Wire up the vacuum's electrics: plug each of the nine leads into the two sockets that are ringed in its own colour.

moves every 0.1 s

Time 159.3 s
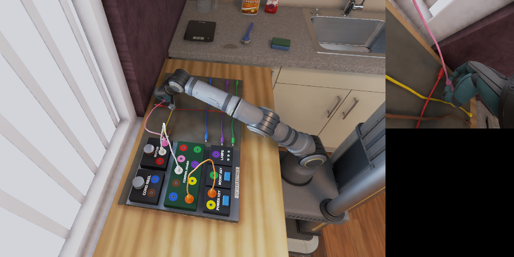C552 R469673422513595527410500543001t514528590i516546592m505538553e558646371

R499514501
R500512500
R500509500
R500505500
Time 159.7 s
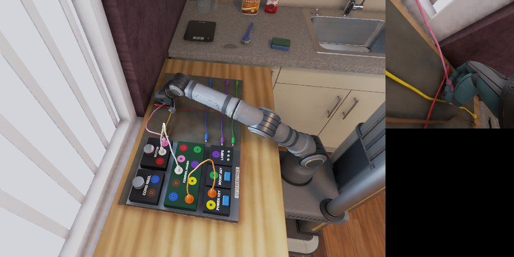C552 R469677422513595527410500543001t514528590i516546592m505538553e559646370

hold
hold
hold
Rt501509496i501490494
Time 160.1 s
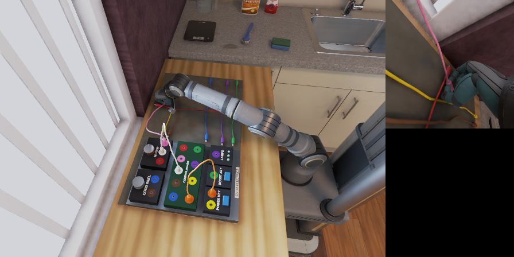C552 R469677422513595527410500543001t514528590i516546592m505538553e559646369

Rt500503499i500496498
Rt500499500i499500500
Rt501498500i498501500
Rt501498500i500502500
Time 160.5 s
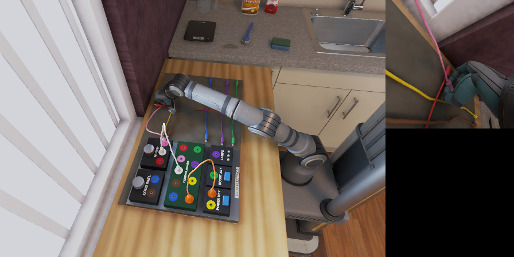C552 R469677422513595527410500543004t514526590i516548592m505538553e559646369

Rt500498499i500502499
Rt500494501i499507499m500500501
Rt500495500i498508499m500499504
Rt500497501i498506500m500498506
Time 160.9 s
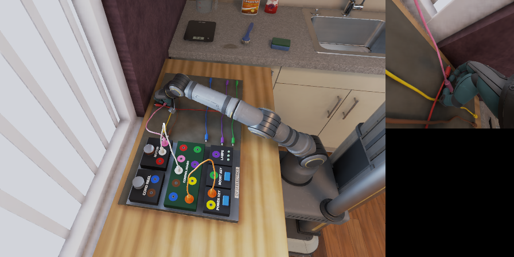C552 R469677422513595527410500543011t514522590i515553591m505538554e559646369

Rt501501500m500499506
Rm500500505
hold
R500499501t500501500m500500502
R500495500
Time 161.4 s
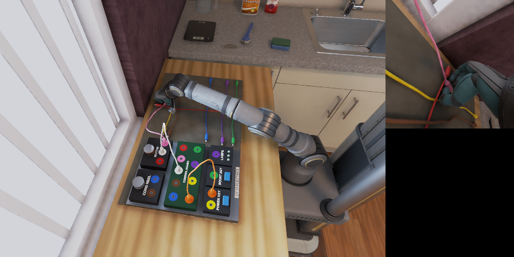C552 R469677422513595527410500543011t514522590i514556592m505537561e559646369

R500491499m500500501
R499484497
R498479496
R497476495
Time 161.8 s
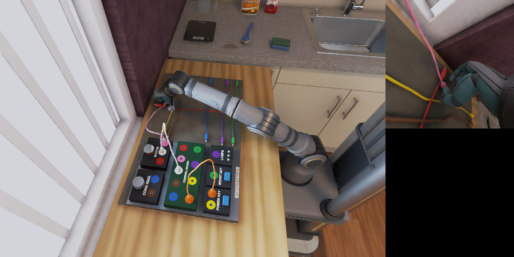C552 R469673421513595527410500543011t514523590i514556592m505537562e558647371

R497476495
R498480496
R499485497
R500491498
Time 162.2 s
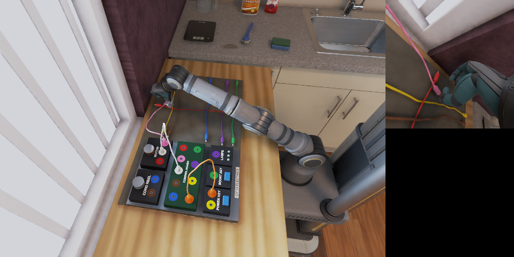C552 R468667419513595527410500543011t514523590i514556592m505537562e556652377

hold
hold
hold
hold
R500502500503497499500
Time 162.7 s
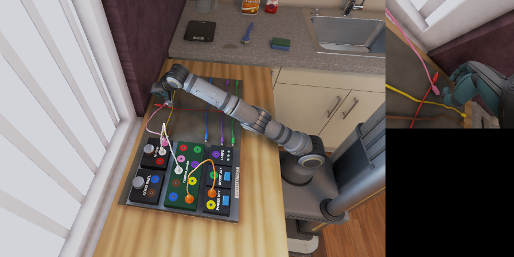C552 R468665419513595527410500543011t514523590i514556592m505537562e555653379

R501505498506494498500
R502510495511490496500
R503514494514488495500
R502514495513488495500
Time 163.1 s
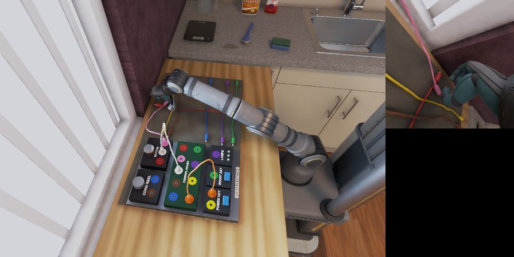C552 R468668418513592537406499535011t514523590i514556592m505537562e558646369

R502512496511490496500
hold
hold
hold
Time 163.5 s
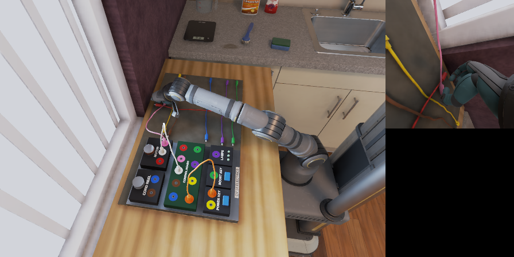C552 R469671417513587547404500527011t514523590i514556592m505537562e561643364

hold
hold
R501502503
R502505507501501500500
R502510511501502499500
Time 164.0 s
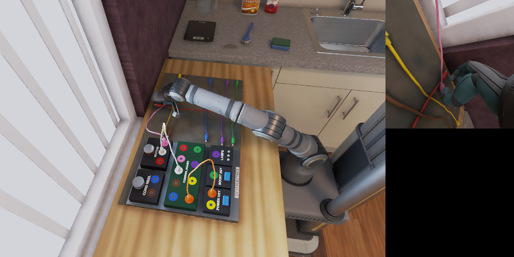C552 R469672419513587548404500527011t514523590i514556592m505537562e561643364

R502512512502502499500
R502513510
R502512506501501500500
R501509503
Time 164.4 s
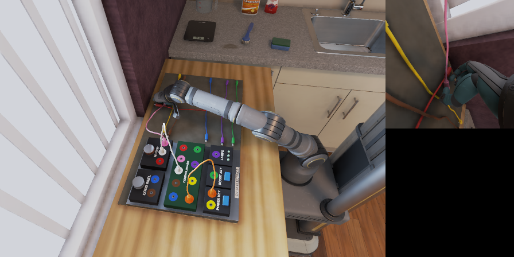C552 R470676422514586549404500528011t514523590i514556592m505537562e560643364

R500507501
hold
hold
hold
hold
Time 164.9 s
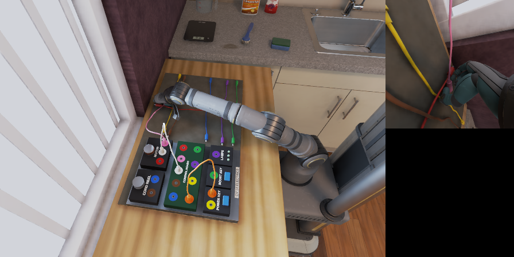C552 R470677422514586549404500529011t514523590i514556592m505537562e560643363

Rt500505500i500495500
hold
hold
Ri500495500
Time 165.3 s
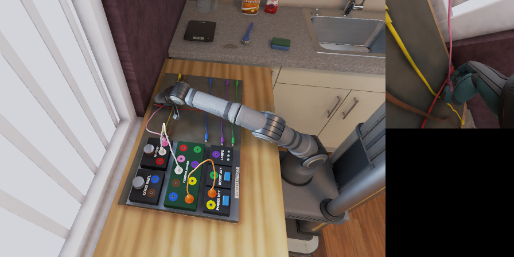C552 R469677422514586549404500529004t514527590i515552592m505537562e560643363

Ri500495500
Rt500501500i501495500
Rt500498499i500499499
Rt501501498i501497497m500500499
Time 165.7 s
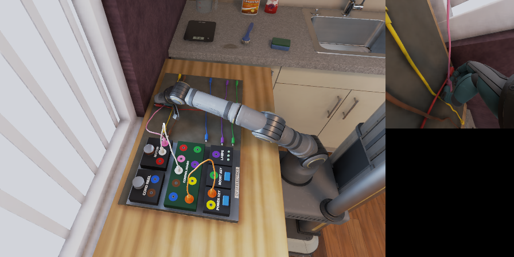C552 R469677422514586549404500529004t514526590i515549592m505537562e560643363

Rt501504497i501496496m500500497
Rt501504498i501497498
Rt500503500i500498500m500500497
Rt500501500i500499501m500500497
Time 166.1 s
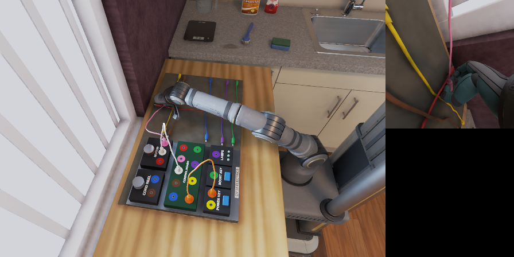C552 R469677422514586549404500529002t515527590i516548591m505537559e560643363

hold
Rt500502499i500497499m500500498
hold
hold
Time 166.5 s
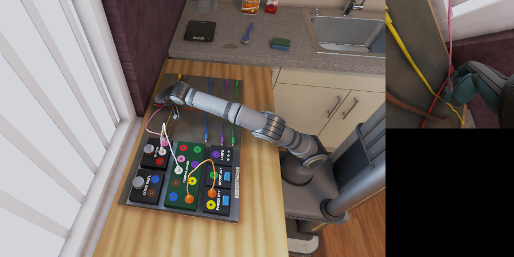C552 R469677422514586549404500529003t515527590i515548591m506537557e560643363

hold
Rt500501500i500499500
Rt500500501i500500501
Rt500499500i500501500
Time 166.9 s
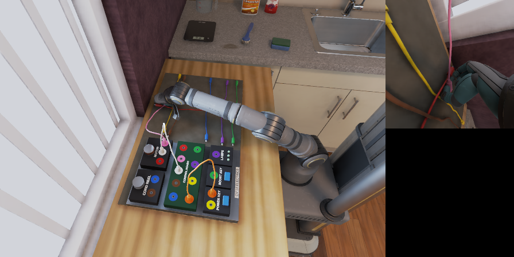C552 R470677421514586549404500529003t515526590i515548592m506537556e560643363

Rt500498500i500502500
R500500501t500497499i500503499
Rt500497500i500503500
Rt500497500i499505500m500500501
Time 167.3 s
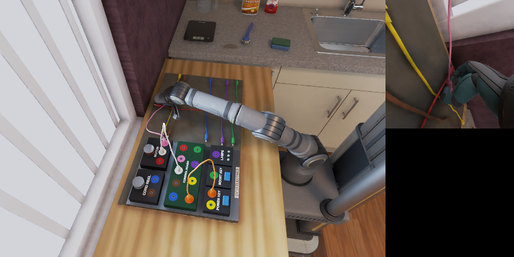C552 R469677422514586549404500529008t515524590i515551591m505537556e560643363

Rt500499500i499505500m500500503
Rm500500504
Rm500500504
Rm500500503
Rt500500501
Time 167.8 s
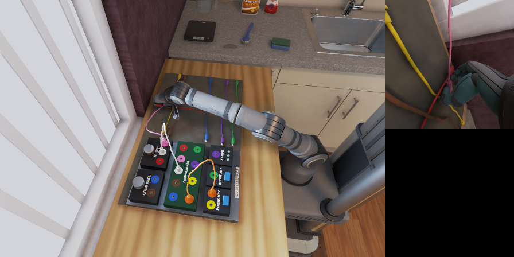C552 R469677422514586549404500529011t515523590i514556591m505536561e560643364

hold
Rm500500501
hold
hold
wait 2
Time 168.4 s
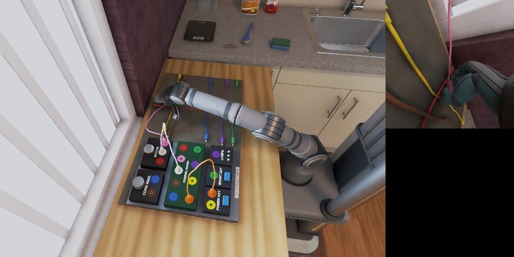C552 R469677422514586549404500529011t514523591i514556591m505536562e560643363

R500499500
hold
hold
Rt500505500i500495500
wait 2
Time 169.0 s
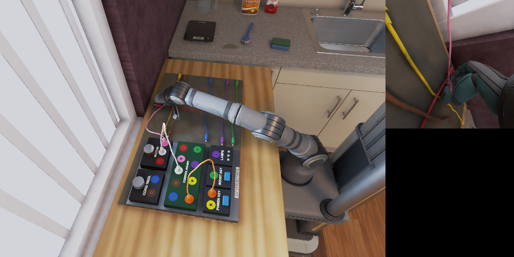C552 R469677421514586549404500529005t515527591i515552592m506536562e560643363

Ri501495500
Ri500495500
Rt500497500i500497500
Rt500499499i500499499
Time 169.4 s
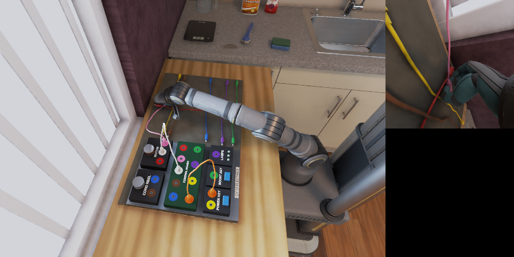C552 R469677421514586549404500529004t514526591i515549592m506536562e560643363

Rt501503498i501498498m500500498
Rt501505497i501496497m500500497
hold
Rt501505498i501494498m500500497
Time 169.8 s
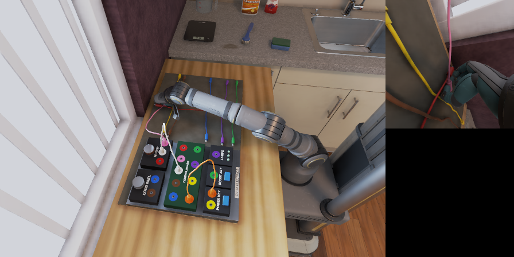C552 R469677421514586549404500529002t515527589i516548590m506536560e560643363

Rm500500497
hold
Rt500506498m500500497
hold
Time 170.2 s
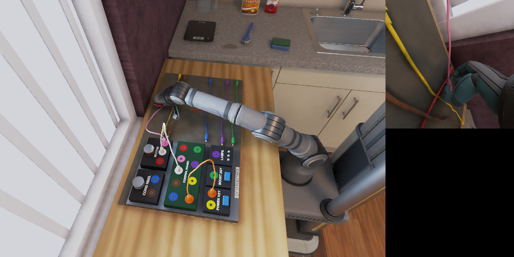C552 R469677421514586549404500529002t515527590i516547591m506537556e560643363

hold
R500496501t501509496i501492495m500500498
R500492501t502512494i502489493
R500487501t502513494m500501498
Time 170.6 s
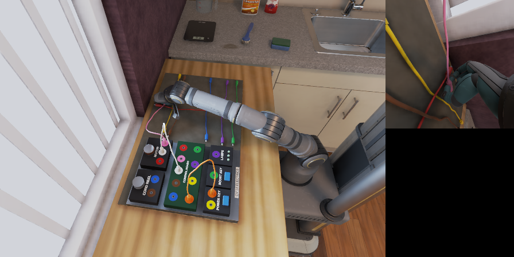C552 R469676422514586549404500529001t515528590i516547591m506537554e560643364

R500484500i503488493
R500484500m500501499
R501487501
R500492501
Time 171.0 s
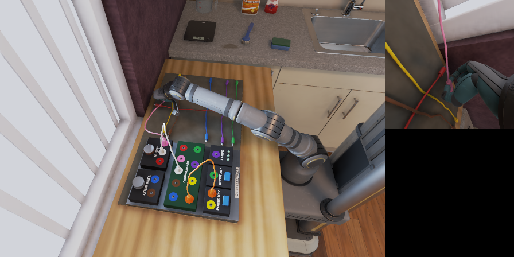C552 R469671422514586549404500529001t515528590i515547591m506538553e560644365

hold
hold
hold
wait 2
R500491498497502503500
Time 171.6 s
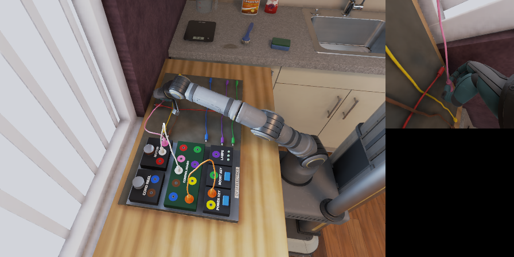C552 R469670422514586549404500529001t515528590i515547591m506538553e560644366

R499481495495505506500
R499468492491508511500
R499460489489510514500
R500459484487512516500
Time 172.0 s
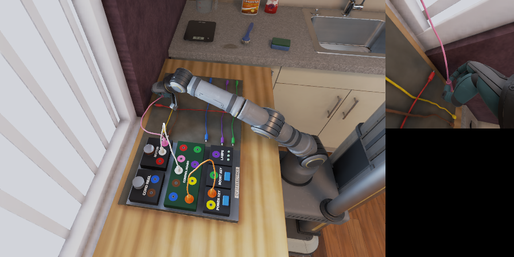C552 R469661418507592539408491537001t515528590i515547591m506538553e561643367

R502462480487512516500
R506471476487513516500
R508479473487513517500
R511487469487513517500e528476468
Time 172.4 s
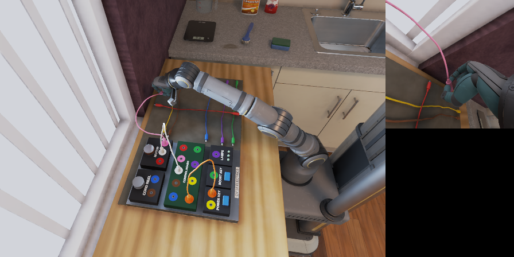C552 R470651410494597525417481552001t515528590i515547591m506538553e565639365

R513493467487513517500e532477466
R515497464486512516500
R516499464486512516500
R516500463486512516500
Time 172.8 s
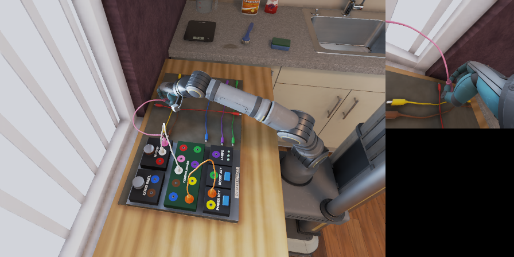C552 R474650397478597512430475567001t515528590i515547591m506538553e575631354

R516500463487513516500
R516500462487513516500
R515500462487513516500
R515500462486513517500
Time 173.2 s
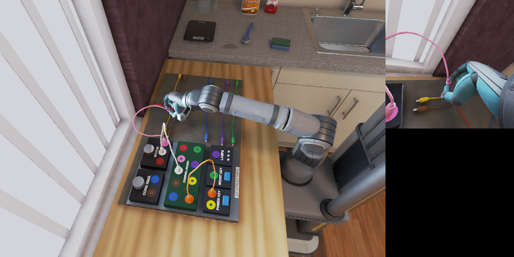C552 R478650385461592503445474580001t515528590i515547591m506538553e587627347

R515501461486513517500e529501472
R515501461486512516500
R515500461487512516500
R516500461487513516500
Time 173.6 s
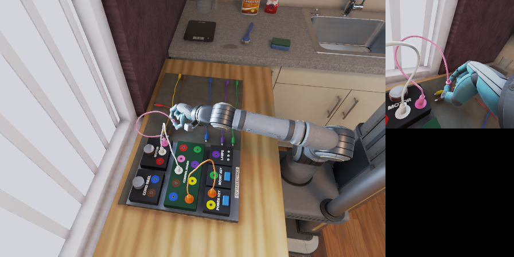C552 R483650372444583496462478590001t515528590i515547591m506538553e596628337

R516499461487513517500
R515500461486513517500
R515500462486512517500
R514502463486513516500
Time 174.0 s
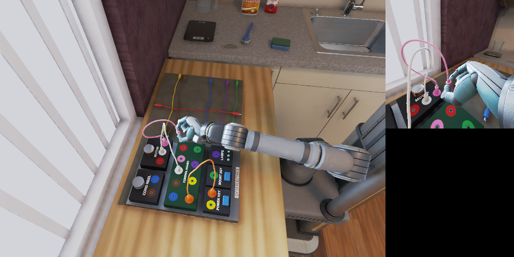C552 R487650360430571494477486596001t515528590i515547591m506538553e604634326

R512506465487512516500
R507516472488511514500
R501526480490510512500
R497529490493507509500
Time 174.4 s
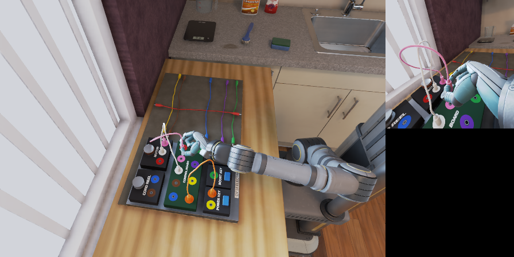C552 R489655349417556496493497600001t515528590i515547591m506538553e608643316

R495526496495505506500
R497516500
R498508501
hold
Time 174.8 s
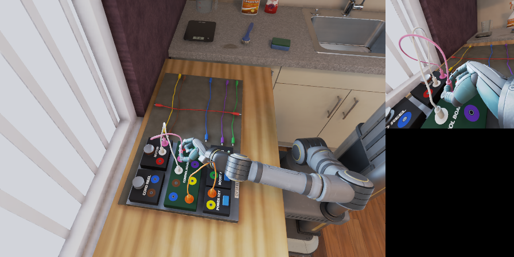C552 R488660349415552496496500600001t515528590i515547591m506538553e607648313

R500501501500500500500
R500500501
hold
R499501501501500500500
R499504502502500499500
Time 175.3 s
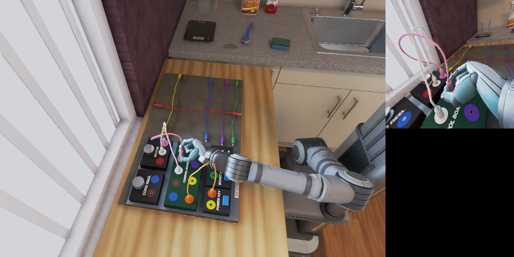C552 R488660348415552497496500600001t515528590i515547591m506538553e607648312

R498508502503500498500
R498510502503500497500
R498509501503500498500
R499507501
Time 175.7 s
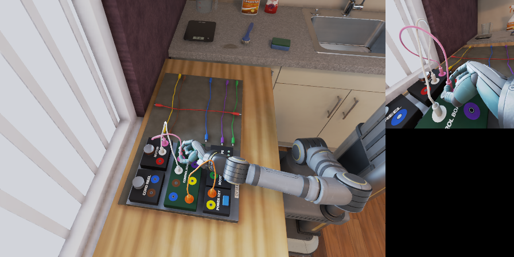C552 R487663349416555499496496600001t515528590i515547591m506538553e606649312

R499505501
R499504501
hold
R499504500
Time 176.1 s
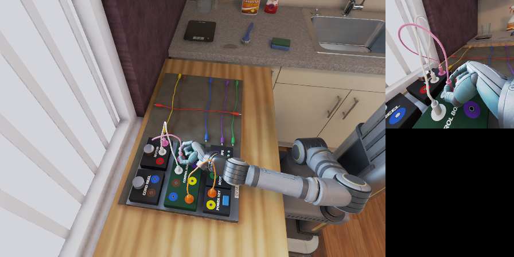C552 R487664349416555499496496600001t515529590i516547591m506538553e606650311

hold
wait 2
Rt501512495m499498502
Rm499500506
hold
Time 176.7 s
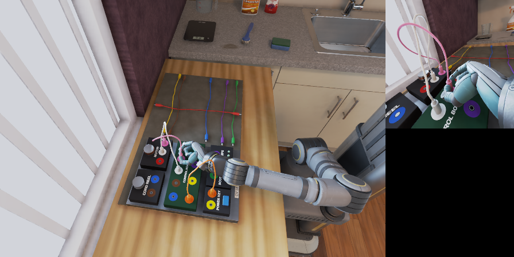C552 R487665349416555499496496600000t515529590i516547591m505536555e606650311

Rm500500506
Rm500500505
Rm500499504
Rm500499504
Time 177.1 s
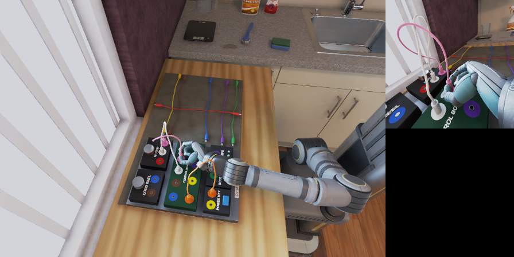C552 R487665349416555499496496600000t515529590i516547591m505536562e606650311

hold
hold
Rm500498503
hold
Rm500499503
Rm500499504
hold
Rm500499503
Rm500499503
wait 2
Rm500499504
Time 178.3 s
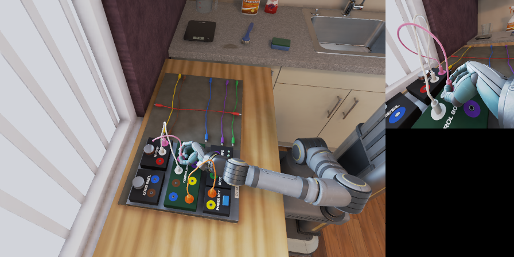C552 R487665349416555499496496600000t515529590i516547591m505532571e606650311

hold
Rm499500504
Rm499501505
Rm499502505
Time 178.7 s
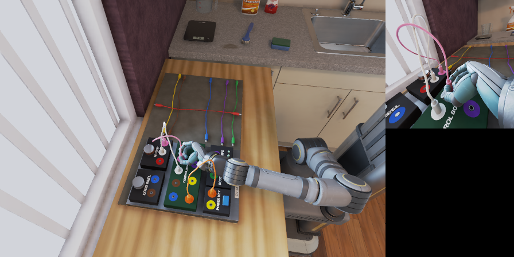C552 R487665349416555499496496600000t515529590i515547591m504530574e606650311

Rm499502506
hold
hold
hold
Rm501501506
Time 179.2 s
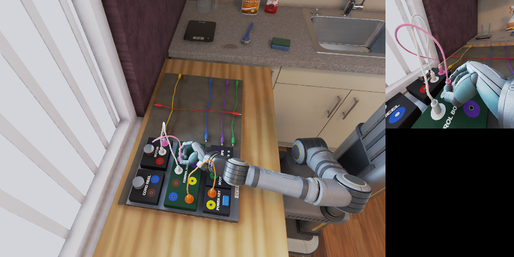C552 R488665349416555499496496600000t515529590i515547592m504530576e606650311

Rm502501507
Rm502502507
Rm501503508
Rm499505509
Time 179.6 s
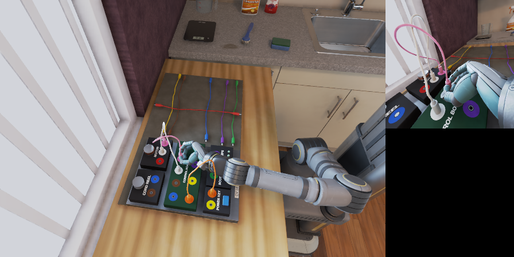C552 R488665349416555499496496600000t515528591i515547592m507530580e606650311

Rm498505509
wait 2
R498502500
R499503500
hold
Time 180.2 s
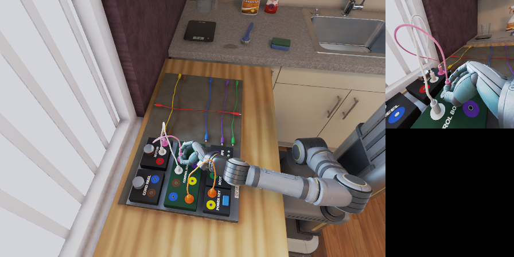C552 R488665349416555499496496600000t515529591i515547592m505530582e606650311

R498505500
R498506499
R498508499
R497508498
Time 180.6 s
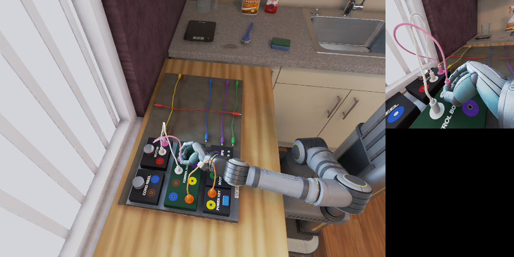C552 R488665349416555499496496600000t516528591i515547592m505531583e607650311

R497508498
R497508498
R497507499
R497508499
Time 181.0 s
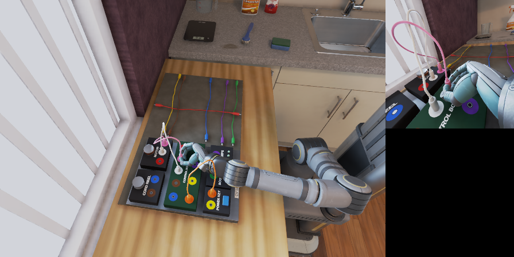C552 R488666349416554499496496600000t516529591i515548592m505532584e607651310

R497509499
R497510499
R497511499
hold
